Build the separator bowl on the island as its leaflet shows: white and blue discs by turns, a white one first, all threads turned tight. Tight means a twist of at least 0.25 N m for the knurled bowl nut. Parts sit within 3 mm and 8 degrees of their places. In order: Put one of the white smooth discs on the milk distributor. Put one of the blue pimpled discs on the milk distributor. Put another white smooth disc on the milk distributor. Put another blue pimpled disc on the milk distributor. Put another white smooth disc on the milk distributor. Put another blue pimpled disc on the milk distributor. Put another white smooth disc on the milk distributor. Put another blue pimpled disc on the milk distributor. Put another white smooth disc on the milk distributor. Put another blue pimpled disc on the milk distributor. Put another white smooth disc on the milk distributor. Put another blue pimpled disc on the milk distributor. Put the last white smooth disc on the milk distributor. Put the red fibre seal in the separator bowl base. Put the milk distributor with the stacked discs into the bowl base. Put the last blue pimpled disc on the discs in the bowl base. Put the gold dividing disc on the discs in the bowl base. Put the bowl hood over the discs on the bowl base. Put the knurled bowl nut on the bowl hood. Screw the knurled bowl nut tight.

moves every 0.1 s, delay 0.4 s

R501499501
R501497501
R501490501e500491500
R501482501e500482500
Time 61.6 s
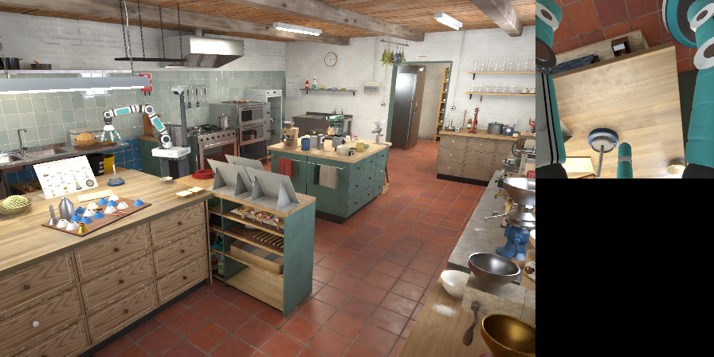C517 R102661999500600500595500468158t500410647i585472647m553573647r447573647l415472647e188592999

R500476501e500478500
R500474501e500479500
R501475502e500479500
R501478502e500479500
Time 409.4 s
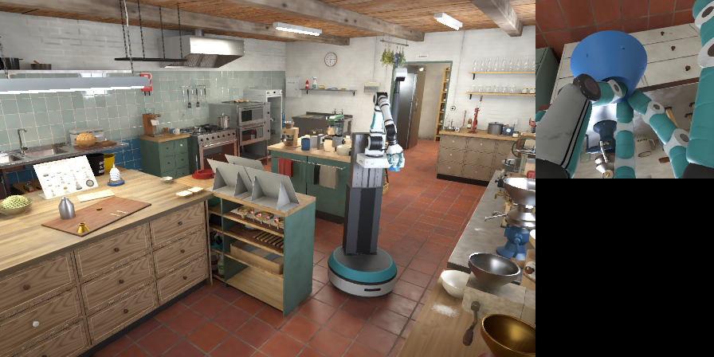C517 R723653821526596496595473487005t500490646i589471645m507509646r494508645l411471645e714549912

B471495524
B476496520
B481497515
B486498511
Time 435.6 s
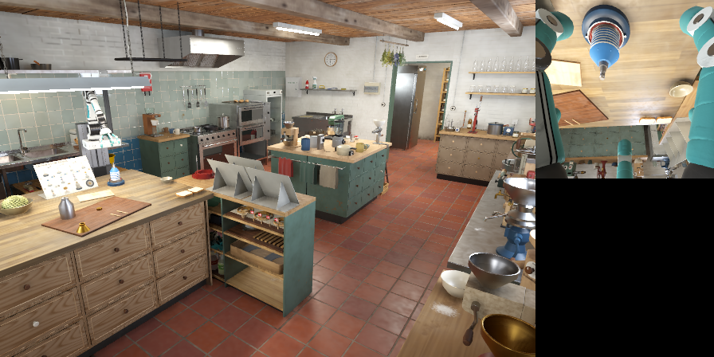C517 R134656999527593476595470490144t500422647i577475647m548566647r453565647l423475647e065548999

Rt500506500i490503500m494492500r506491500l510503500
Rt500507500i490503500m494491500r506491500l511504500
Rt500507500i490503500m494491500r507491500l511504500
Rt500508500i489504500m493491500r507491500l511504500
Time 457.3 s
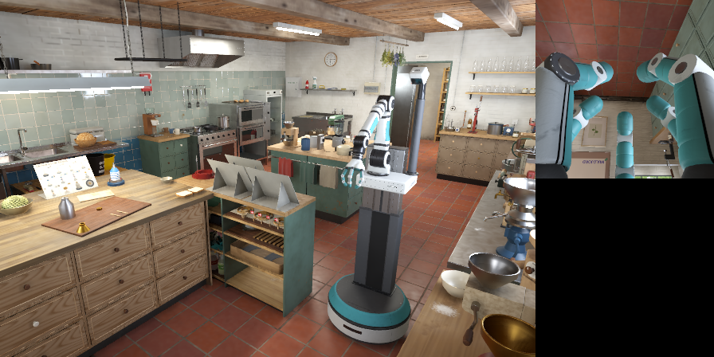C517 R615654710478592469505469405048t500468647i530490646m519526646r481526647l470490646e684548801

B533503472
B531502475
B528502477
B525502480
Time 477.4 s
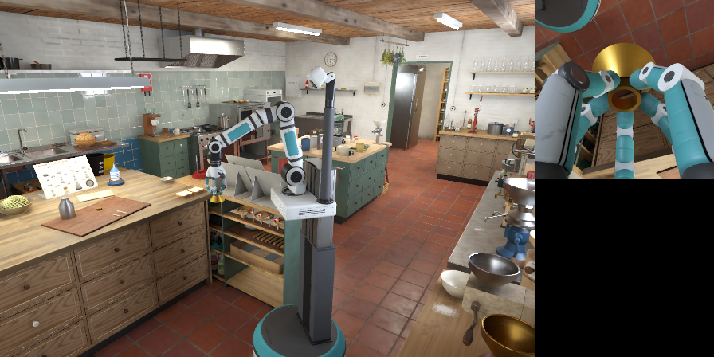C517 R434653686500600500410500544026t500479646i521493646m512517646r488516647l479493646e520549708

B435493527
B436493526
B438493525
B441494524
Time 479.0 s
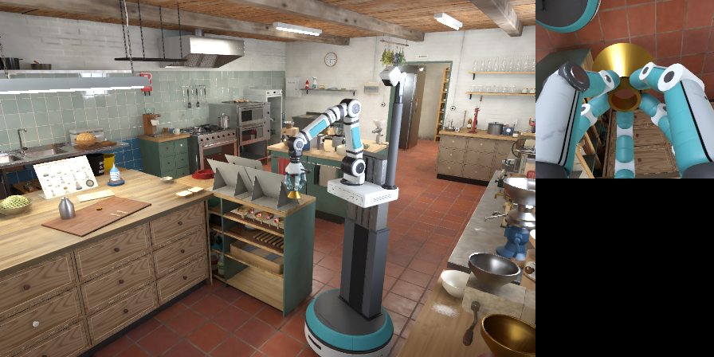C517 R537653700500600500401500517026t500479647i521493647m512517646r488516647l479493646e616549746

B484498506
B487499505
B491500504
hold
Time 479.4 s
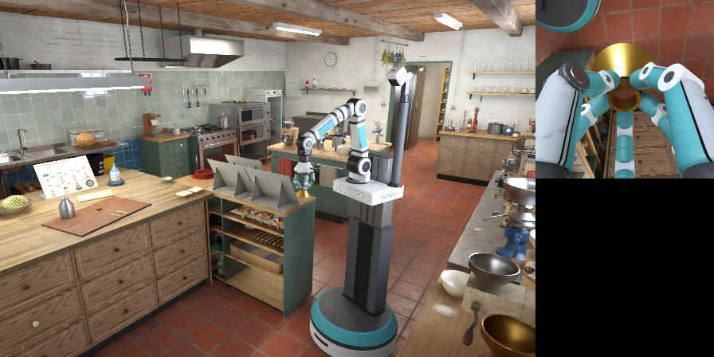C517 R549653703500600500401500514026t500479646i521493647m512517646r488516647l479493646e627549752

B498499501
B495499504
B490498508
B485498512
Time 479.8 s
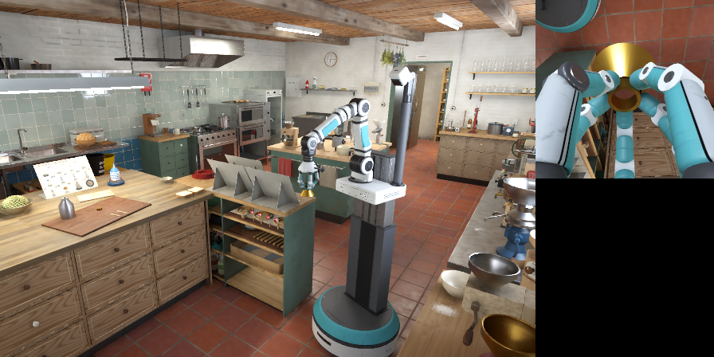C517 R554653705500600500401500512026t500479646i521493647m512517646r488516646l479493646e632549755

B480497517
B474496521
B469494525
B465493529
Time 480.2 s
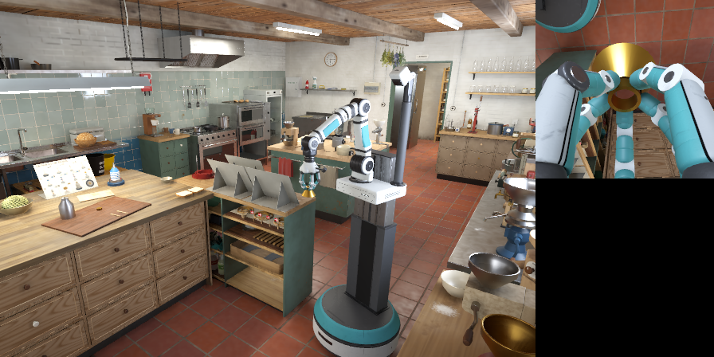C517 R557654705500600500401500511026t500479646i521493647m512517646r488516646l479493646e634549757

B461493533
B457492536
B453491539
B448490543
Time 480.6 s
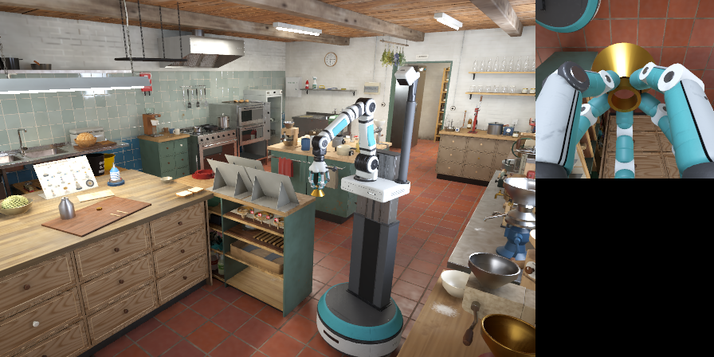C517 R571654707500600500400500504026t500479646i521493647m512517646r488516646l479493646e643549763

B445489546
B442488548
B439487551
B436487553
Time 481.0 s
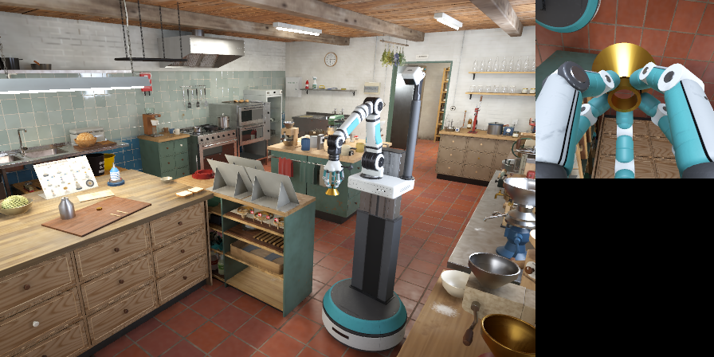C517 R593654711500600500400500492026t500479646i521493647m512517646r488516646l479493646e658549775

B435487555
B433486556
B431485557
B430485558
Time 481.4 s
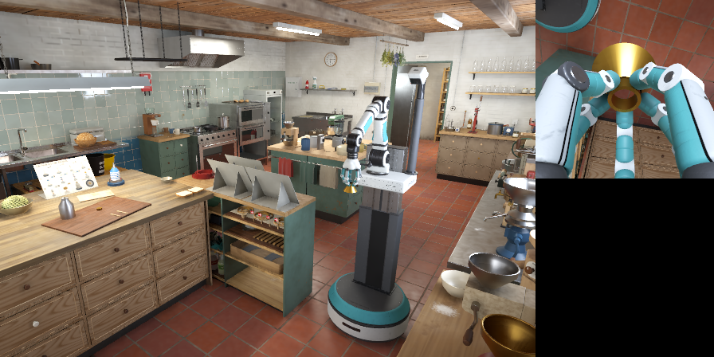C517 R622654722500600500403500477026t500479646i521493647m512517646r488516646l479493646e675549794

B429485559
B429485560
B429485560
B429485559
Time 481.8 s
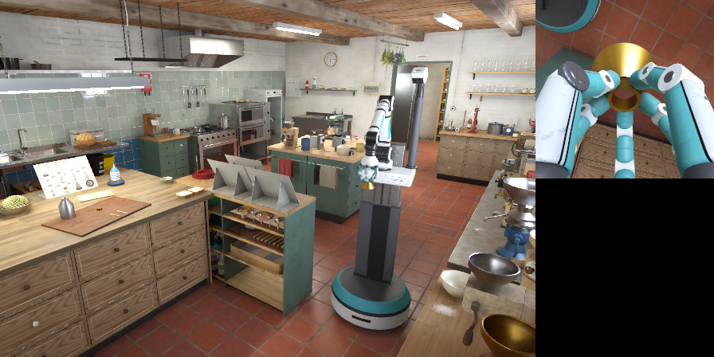C517 R652654739500600500408500460026t500479646i521493647m512517646r488516646l479493646e692549819

B430485558
B431485558
B433486557
B435486555
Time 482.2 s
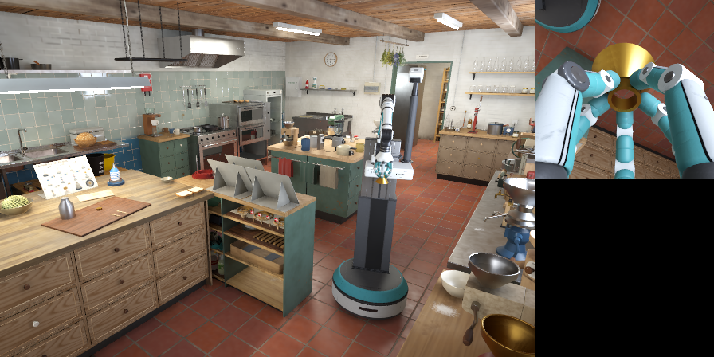C517 R681654763500600500417500444026t500479646i521493647m512517646r488516646l479493646e705549849

B437487552
B439488550
B442488548
B445489546
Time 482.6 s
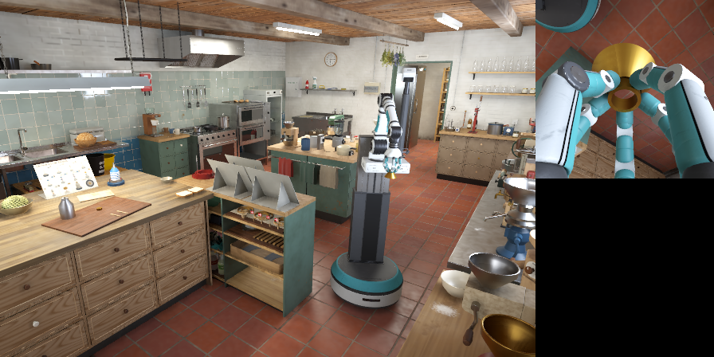C517 R703653790500600500428500430026t500479646i521493647m512517646r488516646l479493646e712549879

B449490543
B453491539
B457492536
B461493533
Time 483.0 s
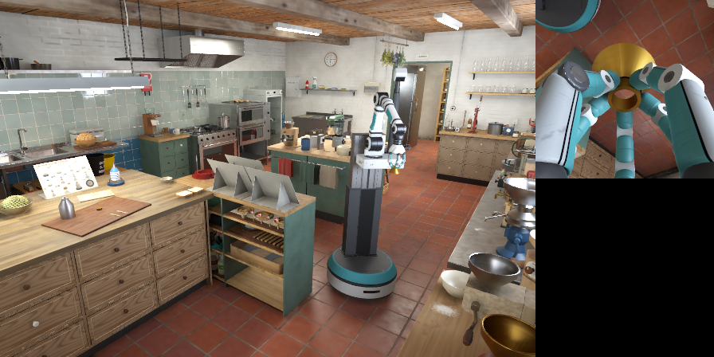C517 R718653817500600500440500420026t500479646i521493647m512517646r488516646l479493646e713549906

Rt501511495m494489494l508503497 B465493529
B470494525
B475496521
B480497516
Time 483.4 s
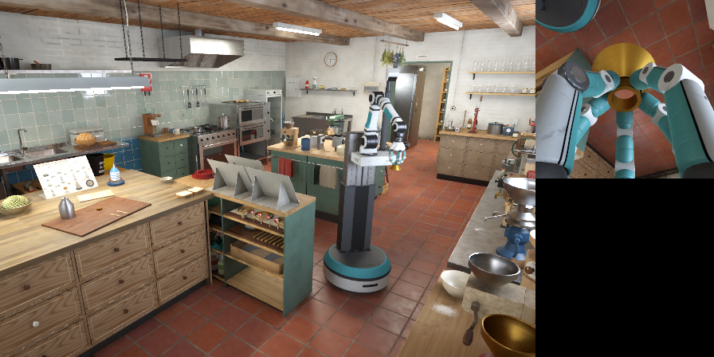C517 R727653839500600500450500413026t500479646i521493647m512517646r488516646l479493646e711549928

B485498512
B490498508
B496499504
hold
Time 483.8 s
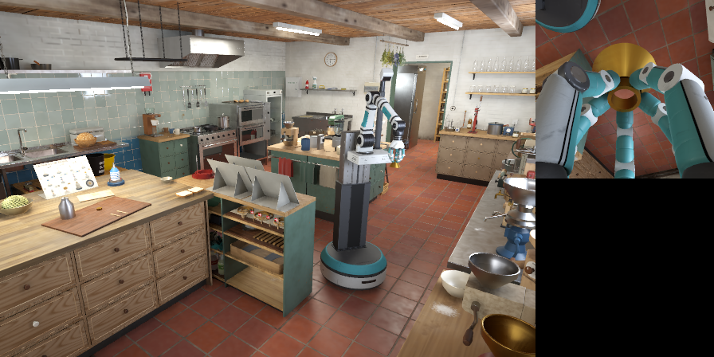C517 R731653853500600500457500410026t500478647i521493647m513516646r488516646l479493647e709549941

hold
hold
hold
hold
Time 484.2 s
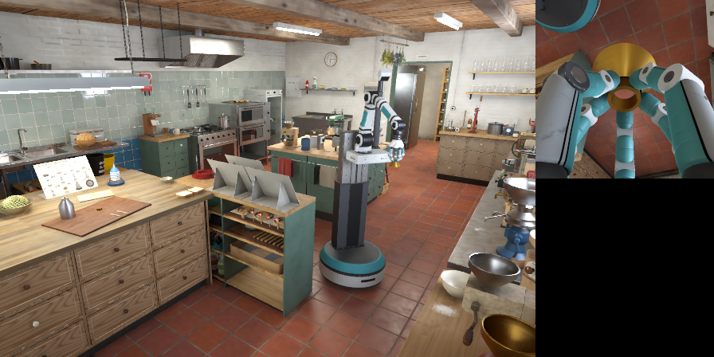C517 R732653857500600500458500409026t500478647i521493647m513516646r488516646l479493647e708549946

hold
B498499500
Rt501511494m493490494r509487491l509502496 B495497501
B492495501
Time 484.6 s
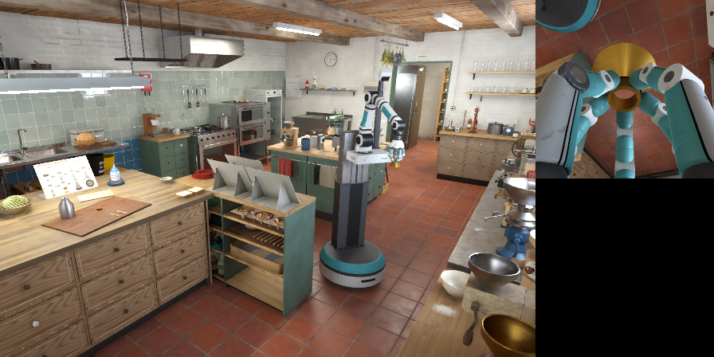C517 R732654856500600500458500409026t500478647i521493647m513516646r488516646l479493647e708549946

B489494501
B486492501
B484490501
B481489502
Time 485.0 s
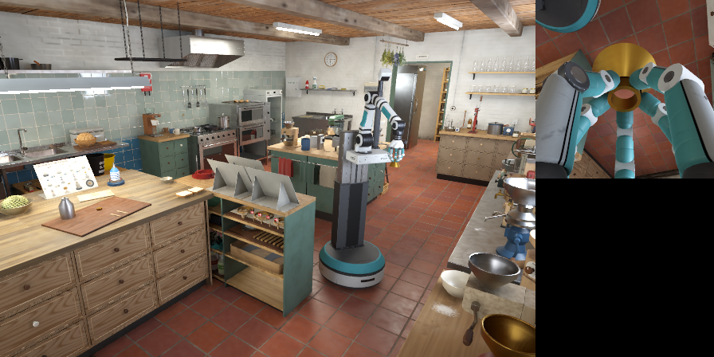C517 R732654857500600500459500409026t500478646i521493647m513516646r488516646l479493647e707549947

B478487502
B475486502
B472484503
B469482503
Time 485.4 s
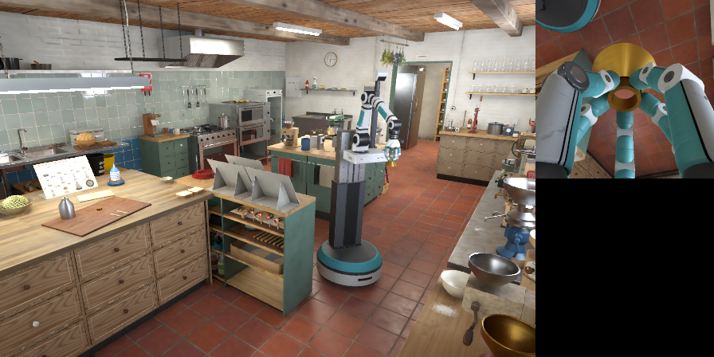C517 R726653863500600500459500409026t500478646i521493647m513516646r488516646l479493647e702549952

B467481503
B465480504
B462478504
B459476504
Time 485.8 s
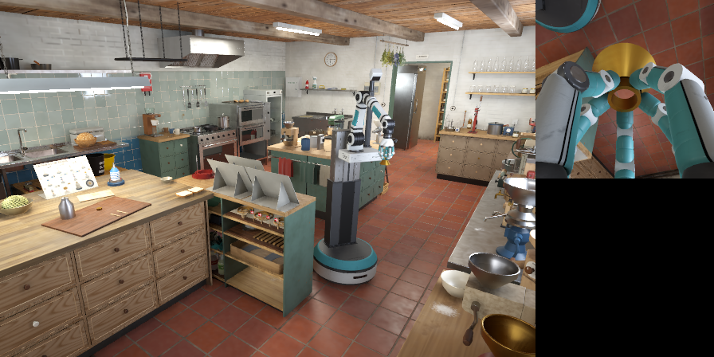C517 R718654872500600500460500409026t500478646i521493647m513516646r488516646l479493647e693549961

B457475504
B455474504
B453473504
B452472505
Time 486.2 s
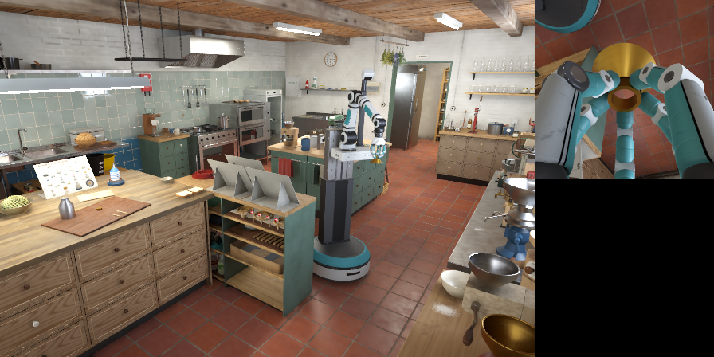C517 R706654886500600500461500408026t500478646i521493647m513516646r488516646l479493647e680549973

B450470505
B447469505
B445468505
B444468506
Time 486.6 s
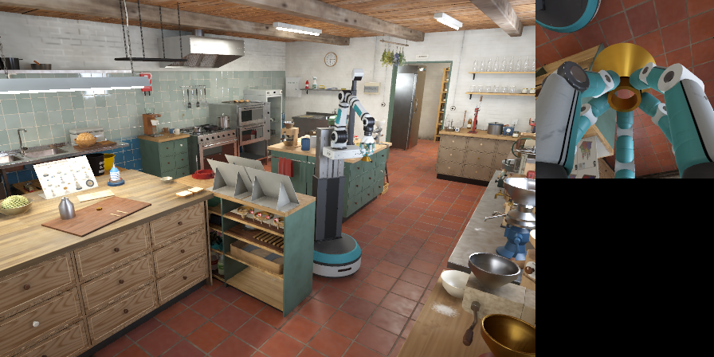C517 R690654902500600500462500408026t500478646i521493647m513516646r488516646l479493647e664549989

B443467506
B442466505
B441465506
B439464506
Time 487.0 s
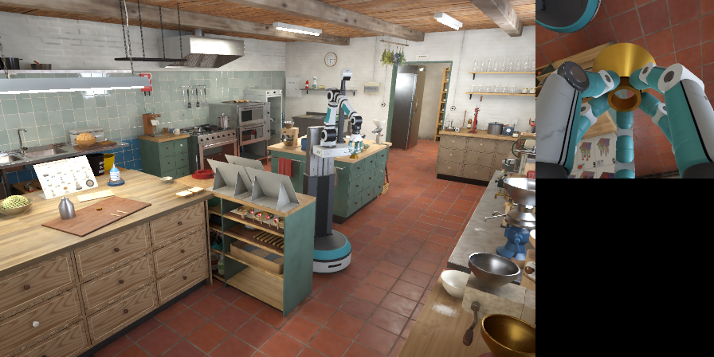C517 R671653921500600500463500407026t500478646i521493647m513516646r488516646l479493647e644549999

B438464506
B437464506
B437463506
B437463506
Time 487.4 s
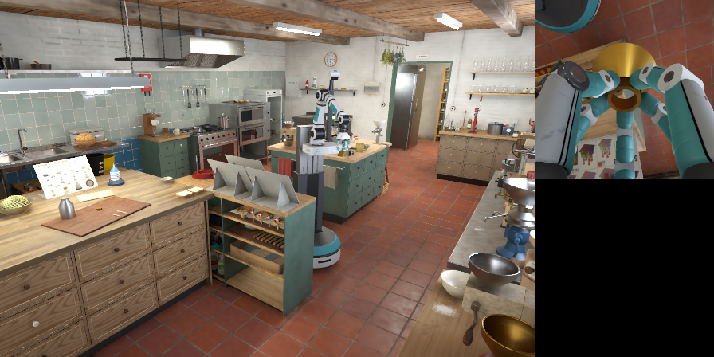C517 R651654942500600500465500406026t500478646i521493647m513516646r488516646l479493647e622549999

B436463506
B435462506
B435462507
B436462507
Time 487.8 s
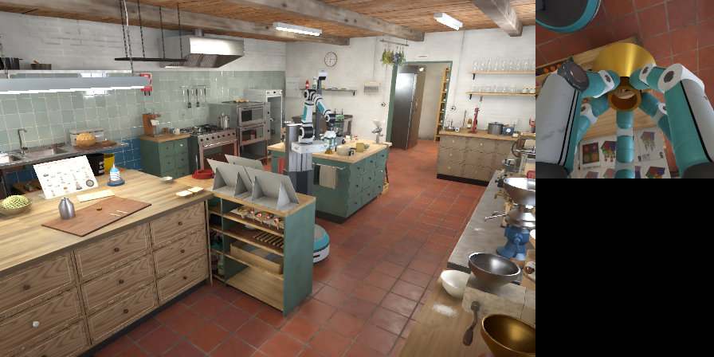C517 R628653964500600500467500406026t500478646i521493647m513516646r488516646l479493647e598549999

B436463506
B436463506
B436463506
Rt501511495m492491494l509501496 B437463506
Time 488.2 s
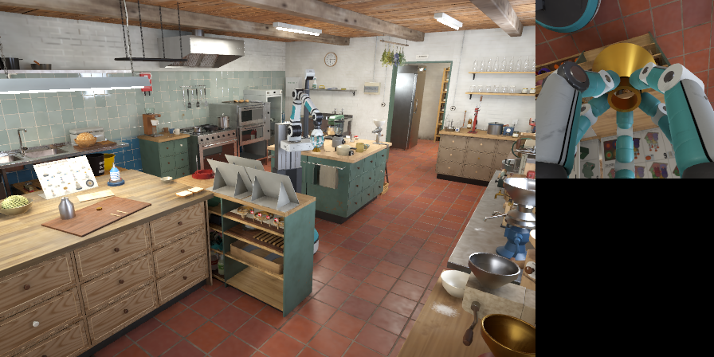C517 R604653986500600500469500405026t500478646i521493647m513516646r488516646l479493647e573549999

B437463506
B438464506
B439465506
B440465506
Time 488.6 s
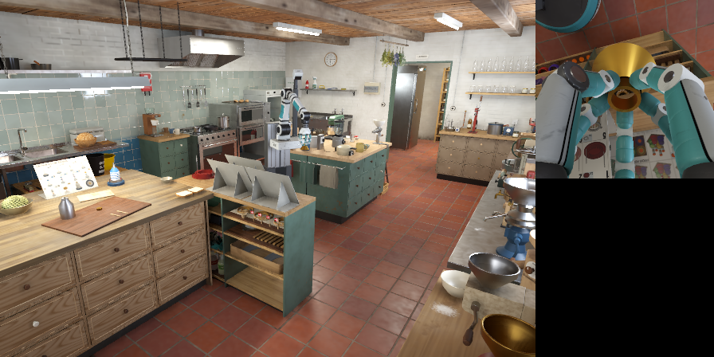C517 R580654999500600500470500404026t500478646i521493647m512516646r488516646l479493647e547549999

B442465506
B443466505
B444468505
Ri490503496m494491495r509487492l508503496 B446469505
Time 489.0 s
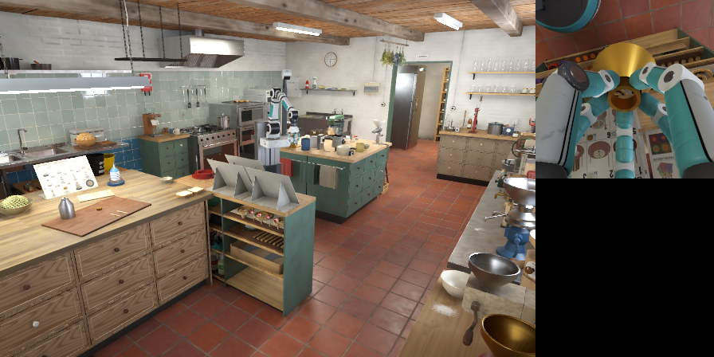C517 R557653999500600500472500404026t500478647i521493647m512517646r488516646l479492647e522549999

B448469505
B449470505
B451472505
B453473505
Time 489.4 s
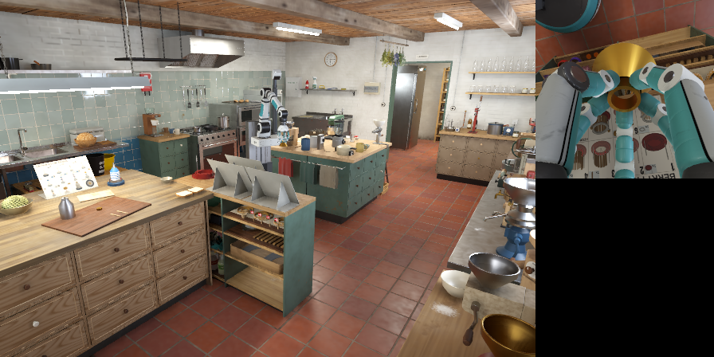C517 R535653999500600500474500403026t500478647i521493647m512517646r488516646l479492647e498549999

B455474504
B457475504
B460476504
B462478504
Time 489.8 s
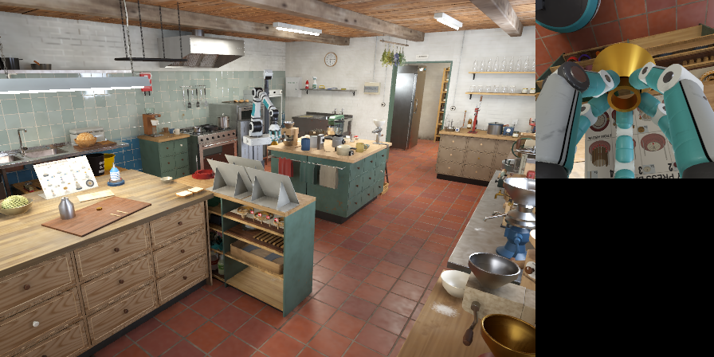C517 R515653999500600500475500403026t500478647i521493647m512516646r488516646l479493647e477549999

B464480504
B467481503
B470482503
B472484503
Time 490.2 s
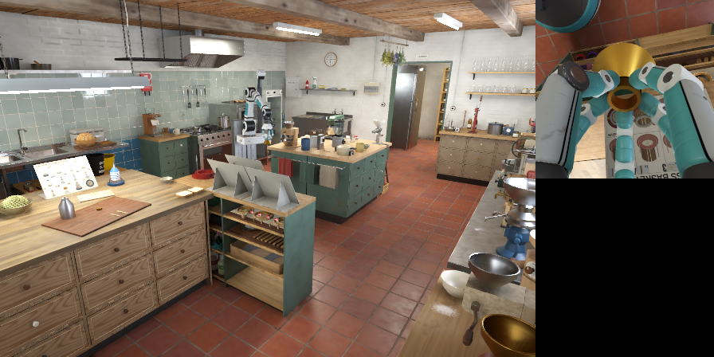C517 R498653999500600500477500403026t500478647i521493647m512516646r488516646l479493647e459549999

B475485502
B478487502
B480489502
B483491502
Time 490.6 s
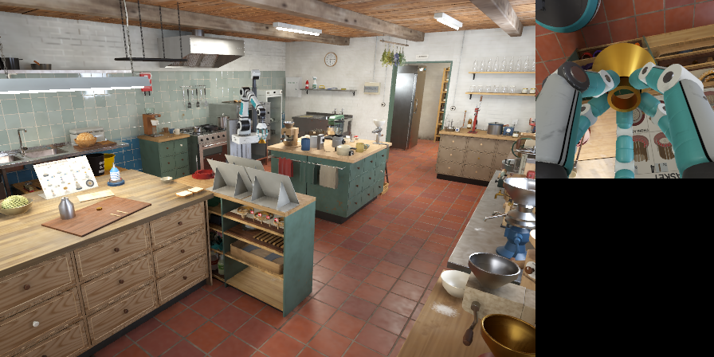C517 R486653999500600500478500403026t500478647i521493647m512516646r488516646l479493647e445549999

B486492501
B489493501
B492495501
B495497500
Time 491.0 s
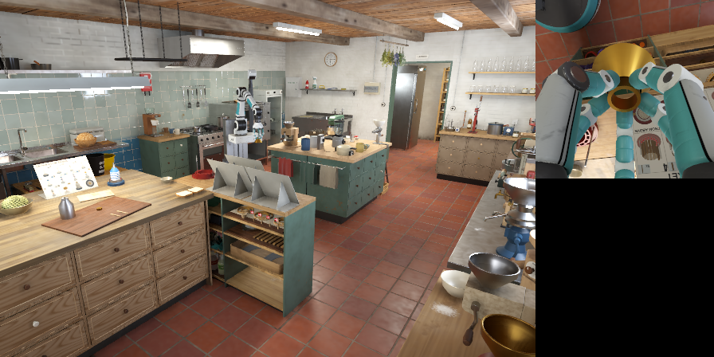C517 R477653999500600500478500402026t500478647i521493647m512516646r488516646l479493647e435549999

hold
Rt501511494i490504495l509502496 B499499501
B497498501
B495496502
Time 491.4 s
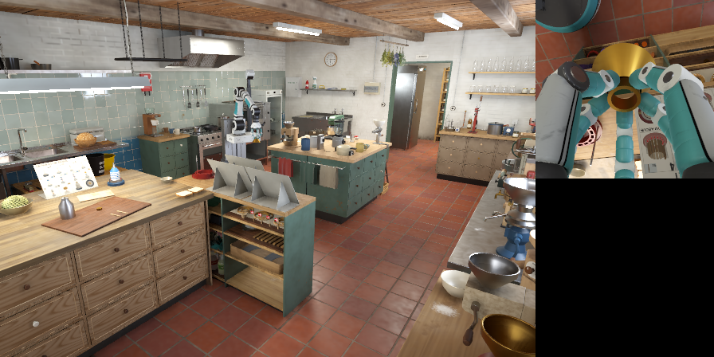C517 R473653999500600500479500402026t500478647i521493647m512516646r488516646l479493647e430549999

B492494503
B489491504
B487489504
B485488505
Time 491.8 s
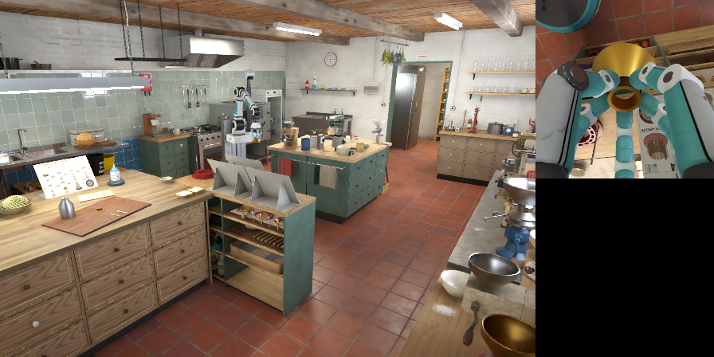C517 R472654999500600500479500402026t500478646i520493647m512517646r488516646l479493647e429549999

B483486506
B481484507
B479482508
B476481508
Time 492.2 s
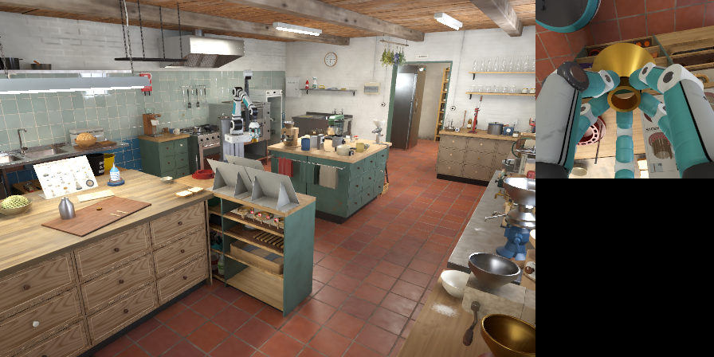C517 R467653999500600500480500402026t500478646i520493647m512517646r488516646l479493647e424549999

B474479509
B472477510
B470475511
B468474511
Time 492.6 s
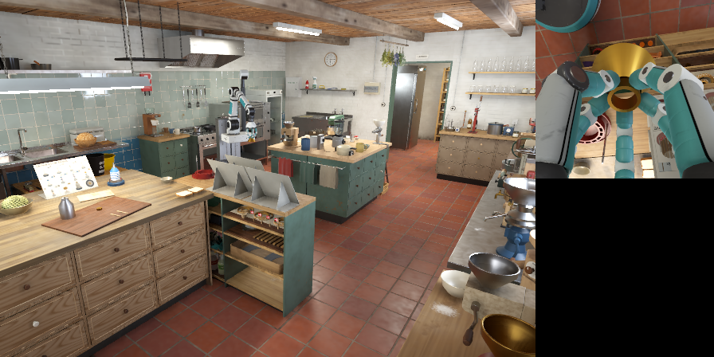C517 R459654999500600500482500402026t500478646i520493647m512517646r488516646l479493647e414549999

B466472512
B464471513
B463469513
B461468514
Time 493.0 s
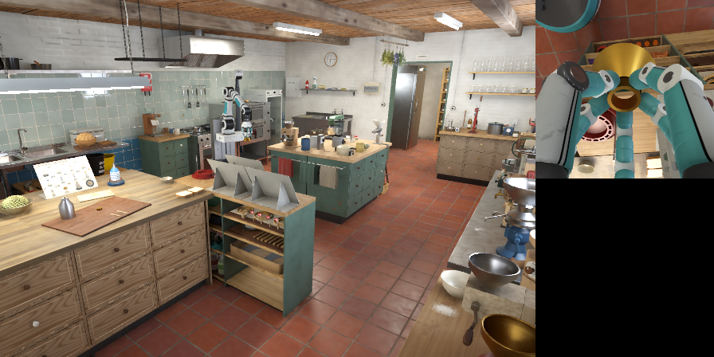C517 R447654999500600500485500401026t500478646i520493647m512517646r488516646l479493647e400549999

B460466515
B458465515
B456464515
B455463516
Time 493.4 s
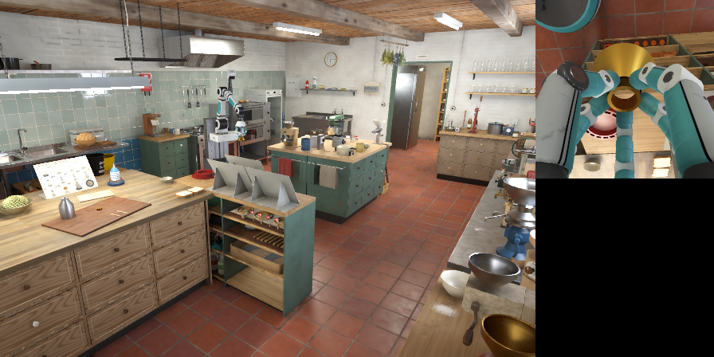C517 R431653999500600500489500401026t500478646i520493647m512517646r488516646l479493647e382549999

B454462516
B453461517
B452460517
B451459517
